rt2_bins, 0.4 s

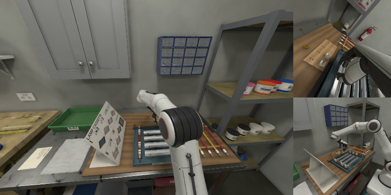R 651 -13 113, 0 1 -100, -2 -100 -1, 33, tips 21 39 177, 34 94 178, 9 94 178, -14 57 94, -30 56 84. Base. Head -5 28. Camera 33 149 680, 88 -7 -46, -8 -100 0

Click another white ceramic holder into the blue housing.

0 180 86 117 129 129 129 193 128 128 128 128 128 128 128 128 128 128 128 128 128 128 128 128 128 128 128 128
